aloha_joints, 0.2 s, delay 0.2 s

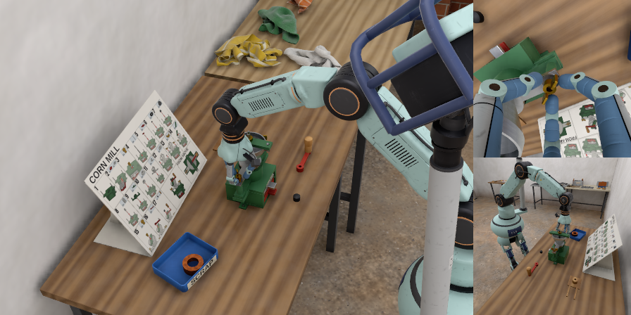R joints -16 38 76 -5 59 -36, 561 159 954, 0 -3 -100, 57 82 -2, 24, tips 0 -22 147, 15 9 146, -18 10 146. Torso joints 274. Base. Camera -318 901 2075, 56 -48 -67, -68 -73 -6
[-0.285, 0.667, 1.320, -0.082, 1.029, -0.637, 0.17, 0.000, -0.022, 0.147, 0.015, 0.009, 0.146, -0.018, 0.010, 0.146, 0.274, 0.000, 0.000, 0.000]

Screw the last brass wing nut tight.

[-0.285, 0.666, 1.321, -0.083, 1.029, -0.637, 0.35, 0.000, -0.034, 0.146, 0.029, 0.017, 0.146, -0.029, 0.016, 0.146, 0.274, 0.000, 0.000, 0.000]
